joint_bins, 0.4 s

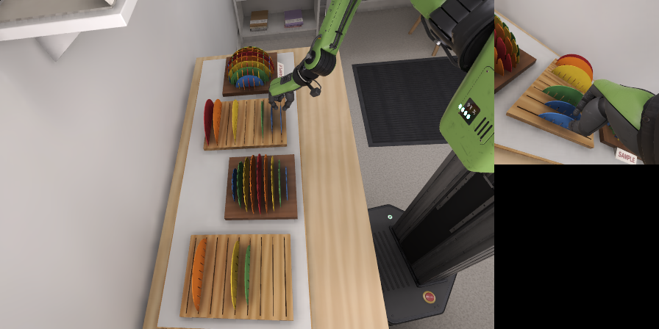R joints -50 90 120 -46 105, 370 -431 79, 7 -8 -99, 93 -36 9, 5, tips 15 33 124, 15 61 125, 7 44 74, -10 40 66. Torso joints 794. Base. Camera 501 255 843, 2 -54 -84, -97 19 -15

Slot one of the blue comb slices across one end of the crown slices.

126 125 117 151 128 11 128 128 128 128 128 128 128 128 128 128 128 128 128 128 128 128
